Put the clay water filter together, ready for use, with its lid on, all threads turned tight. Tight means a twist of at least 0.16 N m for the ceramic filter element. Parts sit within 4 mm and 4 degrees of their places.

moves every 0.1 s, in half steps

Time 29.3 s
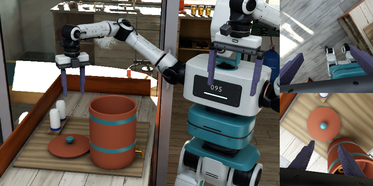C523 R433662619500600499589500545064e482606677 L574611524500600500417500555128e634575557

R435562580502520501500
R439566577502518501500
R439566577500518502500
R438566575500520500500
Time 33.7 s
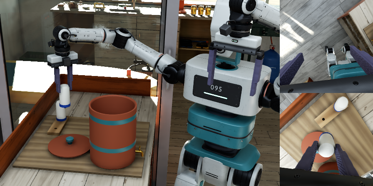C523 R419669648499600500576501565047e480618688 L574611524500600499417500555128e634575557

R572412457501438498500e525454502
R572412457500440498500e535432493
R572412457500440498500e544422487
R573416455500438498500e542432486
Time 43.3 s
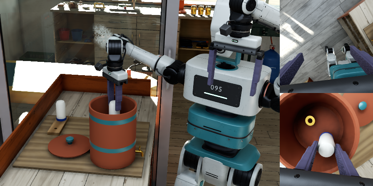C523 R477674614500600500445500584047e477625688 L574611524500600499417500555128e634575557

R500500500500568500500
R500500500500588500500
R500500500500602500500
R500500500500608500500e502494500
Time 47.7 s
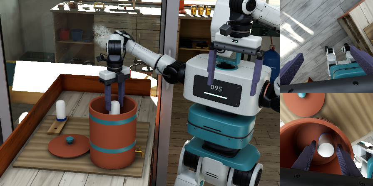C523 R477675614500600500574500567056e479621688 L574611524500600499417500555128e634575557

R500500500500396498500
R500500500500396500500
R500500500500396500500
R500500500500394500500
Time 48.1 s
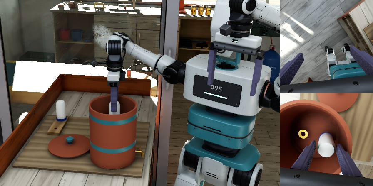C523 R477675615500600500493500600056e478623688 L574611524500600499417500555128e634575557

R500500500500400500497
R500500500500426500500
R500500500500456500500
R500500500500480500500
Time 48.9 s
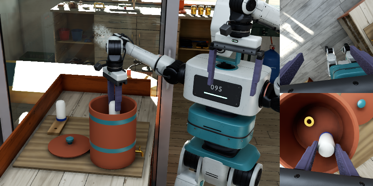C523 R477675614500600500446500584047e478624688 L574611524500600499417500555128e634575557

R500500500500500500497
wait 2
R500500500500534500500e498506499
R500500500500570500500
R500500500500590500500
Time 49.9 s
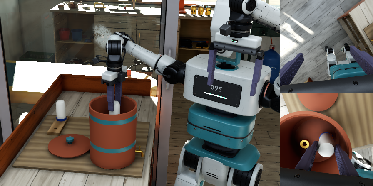C523 R477675614500600500557500582047e478622688 L574611524500600499417500555128e634575557

R500500500500608500500e504492501
R500500500500608500500
R500500500502608500500
R500500502502608500500
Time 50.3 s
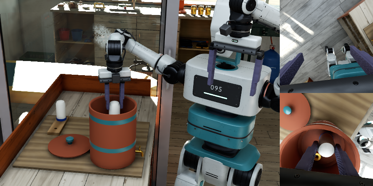C523 R477675614500600500599500513047e480619688 L574611524500600499417500555128e634575557

R500500502500608500500
R500500502500608500500e509484502
R500500500500608500500
R500500502502608500500
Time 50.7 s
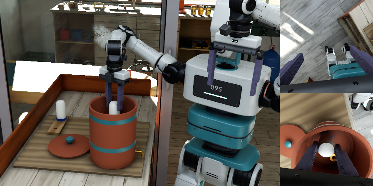C523 R477675614500600499577500436047e482615689 L574611524500600499417500555128e634575557

R500500502502608500500e514472499
R500500502502608501500
R500500500500608502500
R500500500500608500500
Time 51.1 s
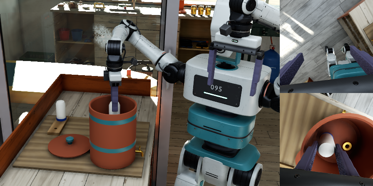C523 R477675614500600499504499400047e486608689 L574611524500600499417500555128e634575557

R500500500502608500500
R500500500502608500500
R500500500502606501500e529460491
R500500500502596501500
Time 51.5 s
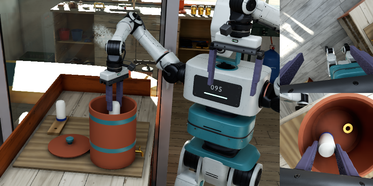C523 R477675614500600500430500429047e492599688 L574611524500600499417500555128e634575557

R500500500500578500509
R500500500500546500500
R500500500502512500500
R500500500500486500500
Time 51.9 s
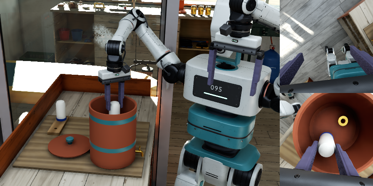C523 R477675614500600500414500450054e496595686 L574611524500600499417500555128e634575557

R500500500500464500500
R500500500500434500500
R500500500500408500500
R500500500500396500500
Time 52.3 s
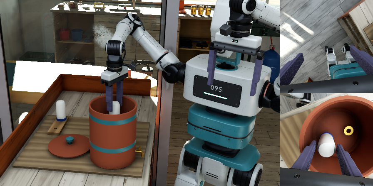C523 R477675614500600500454500411056e492600688 L574611524500600499417500555128e634575557

R500500500500394500500
R500500500500396500500
R500500500500396500500
R500500500500396500500
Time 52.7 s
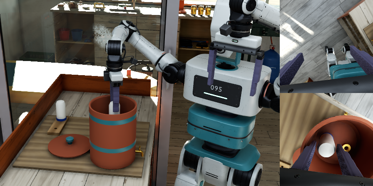C523 R477675614500600500533500405056e486609689 L574611524500600499417500555128e634575557

R500500500500396500500
R500500500500396500500
R500500500500396500500
R500500500500394500500
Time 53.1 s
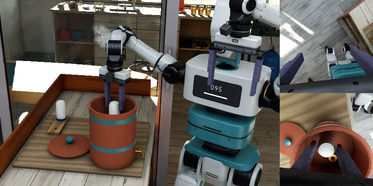C523 R477675614500600500591500458056e482615689 L574611524500600499417500555128e634575557

R500502500500394500500
R500502500500396500500
R500500500500396500500e489522497
R500500500500396500500
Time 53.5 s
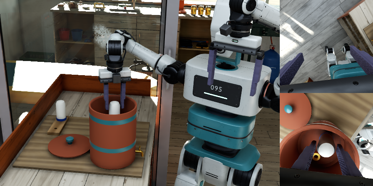C523 R477675614500600500593501537056e480620689 L574611524500600499417500555128e634575557

R500500500500396498500
R500500500502396500500
R500500500500394500500
R502500500500394500500
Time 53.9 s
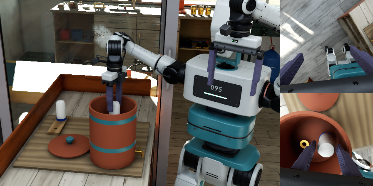C523 R477675614500600500537500593056e478623688 L574611524500600499417500555128e634575557

R500500500500396500500
R500500500500396500500
R500500500500400500497
R500500500500426500500
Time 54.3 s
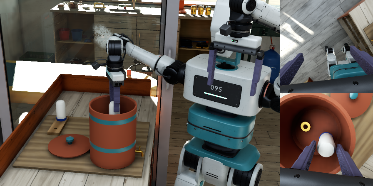C523 R477675615500600500463500593056e478624688 L574611524500600499417500555128e634575557

R500500500500458500500
R500500500500480500500
R500500500500494500497
hold
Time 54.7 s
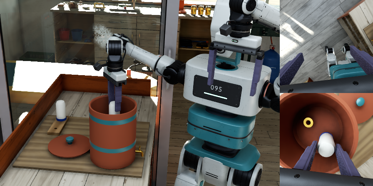C523 R477675614500600500451500587051e477625688 L574611524500600499417500555128e634575557

R500500500500502500497
hold
R500500500500500500497
hold
hold
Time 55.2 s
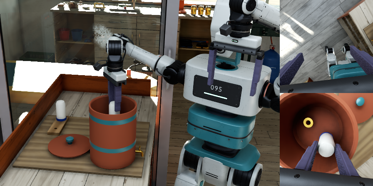C523 R477675614500600500451500587047e478625688 L574611524500600499417500555128e634575557

R500500500500534500500e500500498
R500500500500568500500
R500500500500588500500
R500500500502602500500e502492500
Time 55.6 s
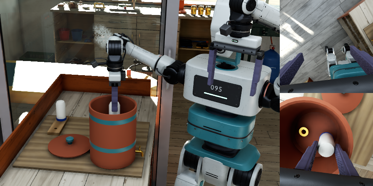C523 R477675614500600500503500600047e478624688 L574611524500600499417500555128e634575557

R500500500502608500500
R500500500500608500500
R500500500500608500500
R500500500500608500500
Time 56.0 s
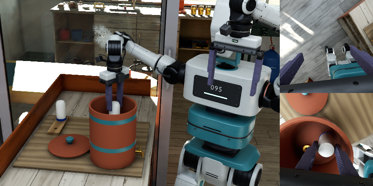C523 R477675614500600500576500565047e479622688 L574611524500600499417500555128e634575557

R500500500500608500500
R500500500502608500500e504488501
R500500502502608500500
R500500502500608500500
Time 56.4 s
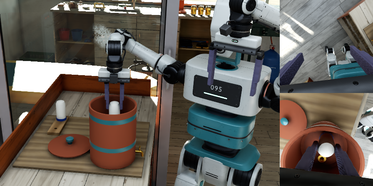C523 R477675614500600500599500487047e480619689 L574611524500600499417500555128e634575557

R500500502500608500500
R500500502502608500500
R500500500502608500500
R500500500500608500500e515474501
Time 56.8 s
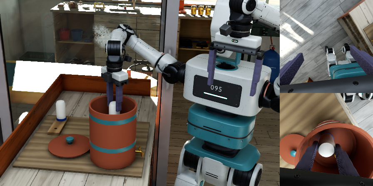C523 R477675614500600500557500418047e483614689 L574611524500600499417500555128e634575557

R500500502500608502500
R500500502502608500500
R500500500502608500500
R500500500502608501500e521462495
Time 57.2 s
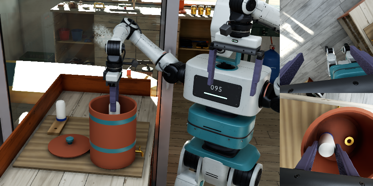C523 R477675614500600500488500401047e487606689 L574611524500600499417500555128e634575557

R500500500500608502500
R500500500500606500500
R500500500502596500500
R500500500502578500500
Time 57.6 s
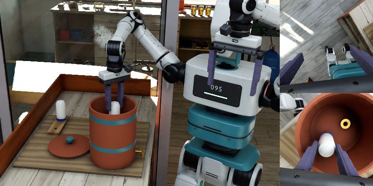C523 R477675615500600500417500444048e493598687 L574611524500600499417500555128e634575557

R500500500500546500500
hold
hold
R500500500502502500510
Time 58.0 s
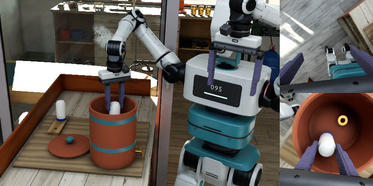C523 R477675614500600499411500455048e495595687 L574611524500600499417500555128e634575557

R500500500502502500508
hold
hold
hold
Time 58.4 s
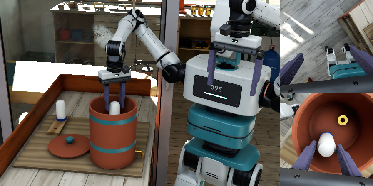C523 R477675614500600500410500455056e495595686 L574611524500600499417500555128e634575557

hold
hold
hold
R500468500
R500438500498496500508
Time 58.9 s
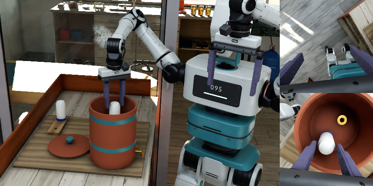C523 R477670614500600500411500455056e496594686 L574611524500600499417500555128e634575557

R497430503498482500500
R490438511500466500500
R470456528502448500500
R448474548502436500500
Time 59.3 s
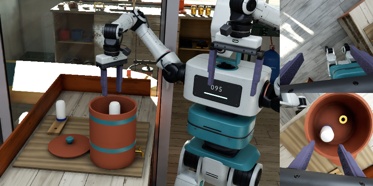C523 R472658619500600500429500430064e496596689 L574611524500600500417500555128e634575557

R428490567500430500500
R416502578500428500500e477566541
R411514582500428502500e498536532
R411524582500430502500e512512524
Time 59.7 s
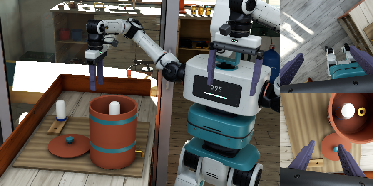C523 R454660636501600499476499403064e493608698 L574611524500600500417500555128e634575557

R414534583502430501500e505520521
R415546581503428503500e490540519
R416558578501428504500e485546516
R418562576500428502500
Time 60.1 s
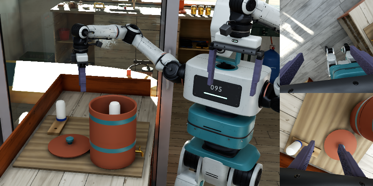C523 R436670654501600499531498405064e491616702 L574611524500600500417500555128e634575557

R420562576500428502500
R420562576503428503500
R418562576503430503500
R421562573501430504500
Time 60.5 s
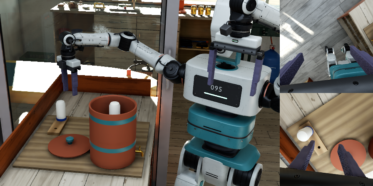C523 R418684670501600499576498435064e486625701 L574611524500600500417500555128e634575557

R428556565501428504500
R436546557503430503500
R449536546503442503500
R463528534502458501500
